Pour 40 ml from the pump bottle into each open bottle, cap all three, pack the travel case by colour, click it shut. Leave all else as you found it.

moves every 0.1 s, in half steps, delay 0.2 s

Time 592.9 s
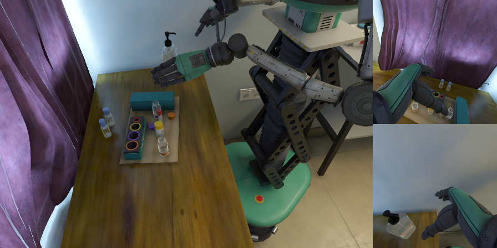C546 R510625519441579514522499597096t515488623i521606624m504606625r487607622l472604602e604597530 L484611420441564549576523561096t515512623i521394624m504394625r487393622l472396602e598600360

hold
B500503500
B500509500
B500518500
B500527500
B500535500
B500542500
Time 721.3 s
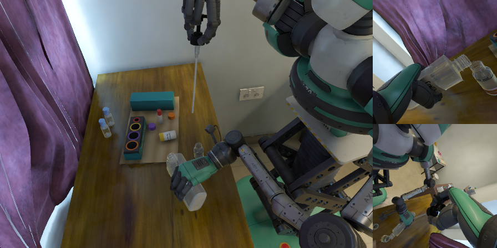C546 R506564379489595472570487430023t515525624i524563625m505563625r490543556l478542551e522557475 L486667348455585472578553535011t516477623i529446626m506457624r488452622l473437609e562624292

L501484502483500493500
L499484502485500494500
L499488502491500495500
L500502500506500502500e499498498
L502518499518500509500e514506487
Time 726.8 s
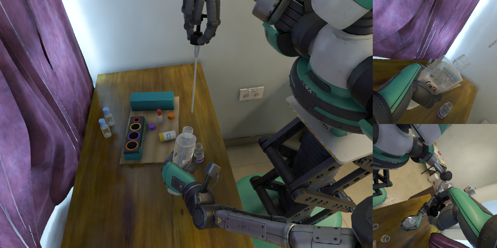C546 R506564379489595472570487430023t514525624i524563625m505563625r490543556l478542551e522557475 L492643364521533592595514473011t516477623i529446626m506457624r488452622l473437609e562583279

L507482506
hold
hold
hold
hold
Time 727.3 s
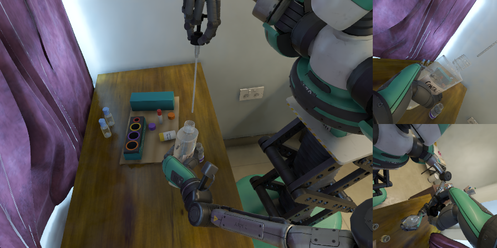C546 R506564379489595472570487430023t514525624i524563625m505563625r490543556l478542551e522558475 L494639365524530592595513471011t516477623i529446626m506457624r488452622l473437609e563583278

hold
hold
hold
R509504484503506505500
R517512469505514512500
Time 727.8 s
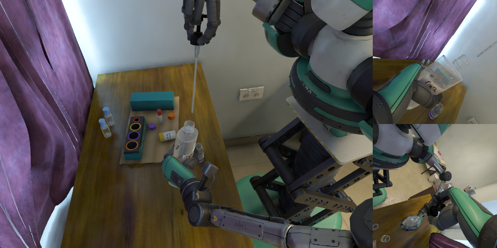C546 R506564379489595472570487430023t514525624i524563625m505563625r490543556l478542551e522558475 L494639365524530592595513471011t516477623i529446626m506457624r488452622l473437609e563583278

R518520466505514512500
R513526468504512509500
R501540475e499498498
R490552483499502502500
R485560486499500502500
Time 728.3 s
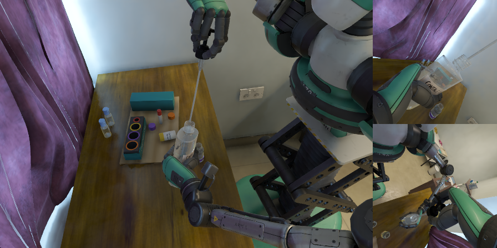C546 R509570371479595477563496423023t514525624i524563625m505563625r490543556l478542551e522555473 L494639365524530592595513471011t516477623i529446626m506457624r488452622l473437609e563583278

R484566483
R483572481e487522494 L500498500
R481578478e488520492
R481578478e486524492
R483576481e484526489
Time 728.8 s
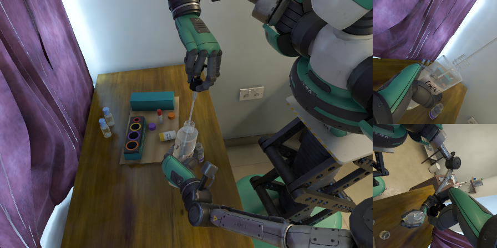C546 R505588367478595477563496423023t514525624i524563625m505563625r490543556l478542551e519560472 L494639365524530592595513471011t516477623i529446626m506457624r488452622l473437609e563583278

R486562484e487520488
R491544489
R495522495
hold
hold
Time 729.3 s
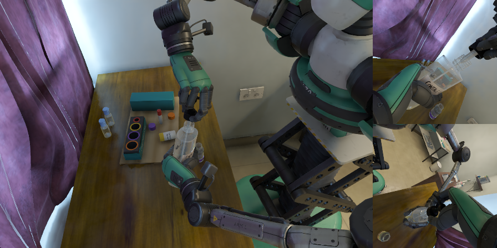C546 R501605362478595477563496423023t514525624i524563625m505563625r490543556l478542551e516566470 L493639365524530592595513471011t516477623i529446626m506457624r488452622l473437609e563583278

hold
hold
hold
R503500503498498501500
R505504505497498503500
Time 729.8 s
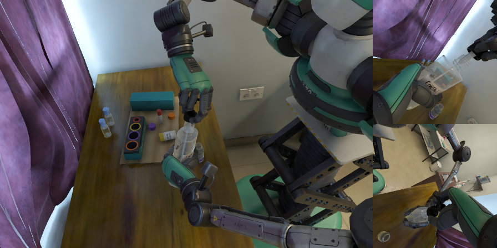C546 R501605362478595477563496423023t514525624i524563625m505563625r490543556l478542551e516566470 L494639365524530592595513471011t516477623i529446626m506457624r488452622l473437609e563583278

R501508504
R498510499
R497512495
R497512495500498500500
R497514497
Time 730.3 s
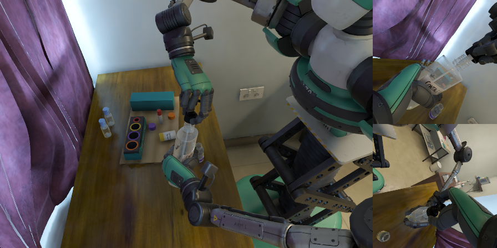C546 R501606362477594475564496423023t514525624i524563625m505563625r490543556l478542551e516567471 L494639365524530592595513471011t516477623i529446626m506457624r488452622l473437609e563583278

R499512498
R498506499
R500502500
hold
hold
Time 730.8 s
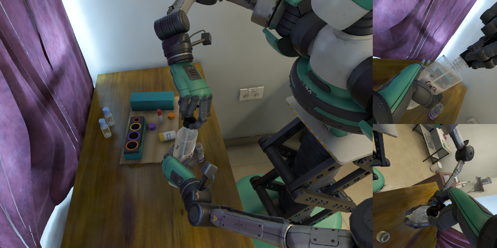C546 R500609361477594475565496424023t514525624i524563625m505563625r490543556l478542551e515568470 L494639365524530592595513471011t516477623i529446626m506457624r488452622l473437609e563583278

hold
hold
hold
hold
hold
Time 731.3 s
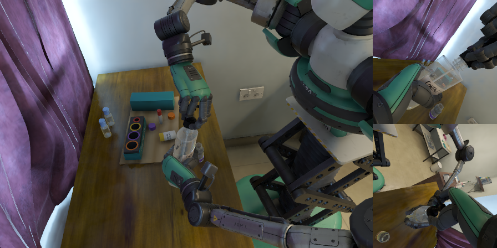C546 R500609361477594475565496424023t514525624i524563625m505563625r490543556l478542551e515569470 L494639365524530592595513471011t516477623i529446626m506457624r488452622l473437609e563583278

Rt504526491m501488495
hold
hold
hold
hold
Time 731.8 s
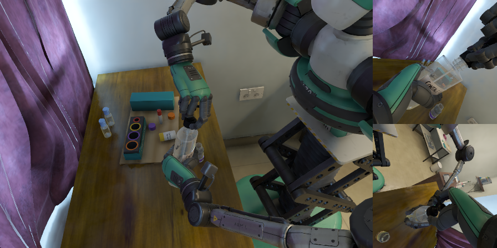C546 R500609361477594475565496424023t515525624i524563625m507563625r490543556l478542551e515569470 L494639365524530592595513471011t516477623i529446626m506457624r488452622l473437609e563583278

R500502500
R498504499
R499504498
R501504498498504499500 L500498500500498500500
R500502500495520495500 L498498499501492502500e516518486
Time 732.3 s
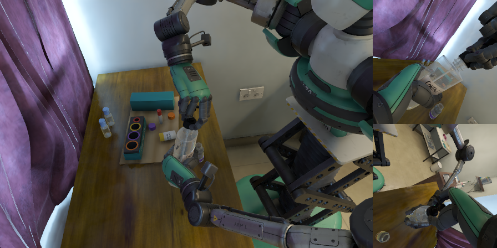C546 R500610361477594475565496424023t515525624i524563625m507563625r490543556l478542551e515569470 L494639365524530592595513471011t516477623i529445626m506456624r488452622l473437609e563583278

R500502500491540489500e517490530 L498498501503484505500
R500500500485560486500 L496496501506478508500e536546475
R500500500482570483500 L496494501508472508500
R498502499484566483500e533450522 L498498499506474508500
R498500499485558486500 L497496497504478507500
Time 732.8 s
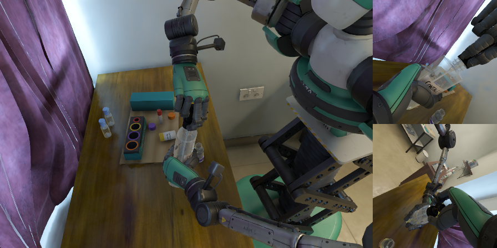C546 R499610361477594475534484407023t515525624i524563625m507563625r490543556l478542551e518567475 L492639366511527596597518484011t516477623i529446626m506457624r488452622l473437609e568589274

R496498499487552488500 L496496499505480505500
R498498499489550489500e520458495 L498496499505480505500
R500500500489548487500e502496501 L498498499502480507500
R500500500487548486500e484532504 L498498499502480507500
R498502499485558486500 L496498501504478507500
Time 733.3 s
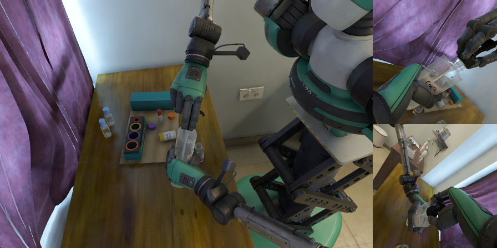C546 R500610361477594475478470407023t515525624i524563625m507563625r490543556l478542551e525554478 L490638365488523597597523506011t516477623i529445626m506457624r488452622l473437609e579606270

R496498499482570483500 L494496500506472508500
R497498497480576482500 L497496497507470510500
R499498498479580480500 L497496495506470510500
R496498499479580480500e477482433 L497498497506468510500
R496500499481580480500 L496498499506466510500
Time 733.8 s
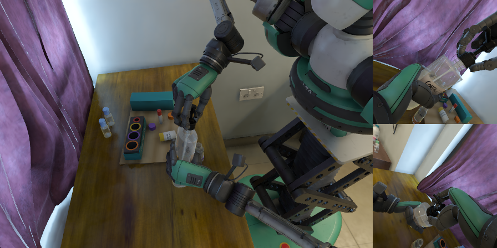C546 R499610361478594474423467446023t514525624i524562625m507563625r490543556l478542551e519559471 L487637364464515592591528531011t516477623i529445626m506457624r488452622l473437609e588622273

R496500501481580480500e484476417 L496498499506468510500
R498498501481580480500 L496498499506468510500
R500498500481580480500e491484419 L498498499507468510500
R500498500481580480500t506527492i498488496e497486422 L498500499507468510500
R498498501481580478500 L499498498506468510500
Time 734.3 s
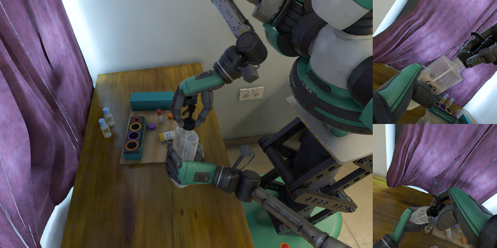C546 R499611361477593473403479511023t514525624i524562625m507563625r490543556l478542551e516554455 L485636362440507580577531555011t516477623i529445626m506457624r488452622l473437609e588627277

R499498502481580478500e498500439 L499498498506468510500
R499498502484572481500e510482449 L500498500506472510500
R500498500487558486500e521466460 L502500501504476509500
R500496500490538491500e517474476 L502500501502484507500
R500496500495516495500 L504500501
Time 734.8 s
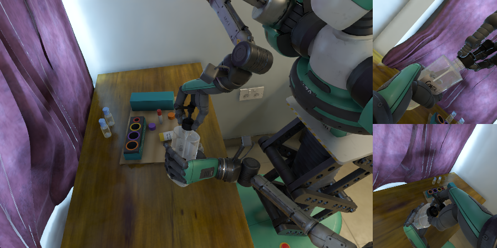C546 R498611362476593474431503573023t514525624i524562625m507563625r490543556l478542551e516552438 L483636360421497561557531576011t517477623i529445626m506457624r488452622l473437609e587636285

L503500503499498504500
Lt500473493i490519493
Rt506528491m499488495
hold
hold
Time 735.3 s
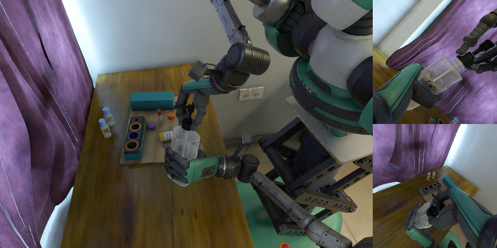C546 R498611362476593474440507580023t514525624i524562625m507563625r490543556l478542551e518549435 L483635360418496557553531579013t516477623i528442628m506457624r488453622l473437609e586638287

hold
Rt505524493i498489496m499490495
Rt502510498i499495499m500495498 Lt500474493m499503498r500502499
Rt500499500i500501500m501500500
Rt500499500i500501500m500501500
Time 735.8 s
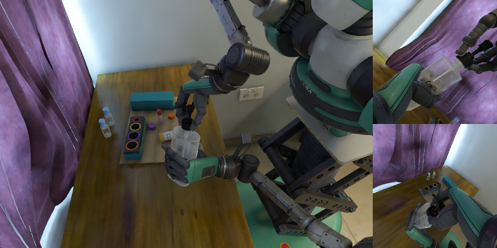C546 R498611362476593474440507580024t515525624i524563625m506563625r490543556l478542551e518549435 L483635360418495557553532579013t516477623i527441628m505457623r488453622l473437609e586639287

Rt500499500i500502500m500502500
Rt501499500i500502500m500502500 Lt500475494m500503499
Rt501496500i500505500m500504500r500500501
Rt501492500i500511500m500511499r500499502l500499501
Rt500490500i500514500m500517498r500498506l501498505
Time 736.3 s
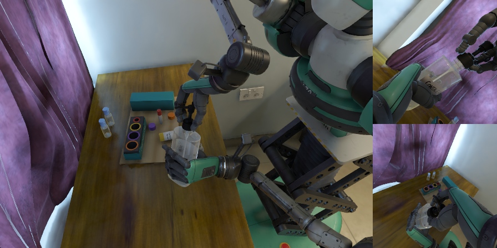C546 R498611362476593474441507580030t514522624i524566626m507567626r490543556l478542551e518549435 L483636360418495557553532579013t514477623i527441628m504456624r487452622l472437609e586639287

Rt500494500m500511499r500499504l500498504
Rm500504500r500499506l501498506 Lt502475494l500499500
Rr500499505
Rl501500504
R502496501m500499500l500500502
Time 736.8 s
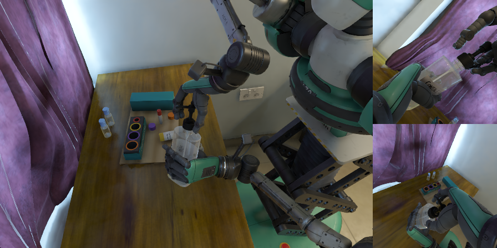C546 R498611361476593474440508580053t515513624i524580626m507581625r490540564l479539558e518549435 L483636360418495557553532579013t514477623i527442628m504456624r487452622l472437609e586639287

R503490503r500500501
R508472508e519472507
R513452512e531454515 Ll499500500
R515442514505482505500e529460529 L502498501499504498500
R515444514511458511500e521472545 L503498503497510497500
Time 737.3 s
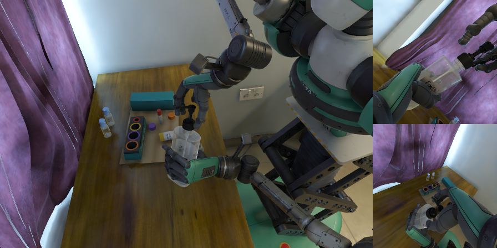C546 R500605363476593474440507580053t515513624i524580626m507580625r490540566l479539560e521543437 L483636360418495557553532579013t514477623i527442628m504456624r487452622l472436609e586639287

R509460511518434517500e515484558 L503500505495516496500
R505476505521416520500 L501500502495520495500
R502492501523408523500 L501502502496524493500
R501498498524408525500 L503500503494524492500m501504498r500501500l501501500
R502502499524408525500 L503502503493522494500
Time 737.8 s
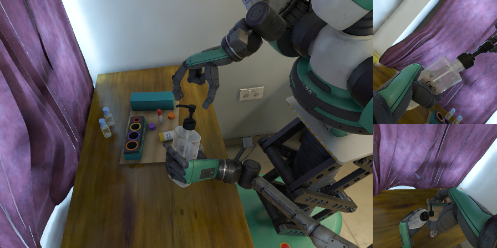C546 R502596365477594473405485528053t515513624i524580626m507580625r490540566l479539560e524541454 L484636362428500569566533568013t514477623i527442628m504456624r487452622l471436609e587634282

R502500499525406523500 L503500503495522495500e500472477
R502500499525406523500 L503500505493524494500
R502502501523406523500e512552582 L503502503494524492500
R500502500521410522500 L504502501496522493500
R502502501519416522500 L504498501495520495500
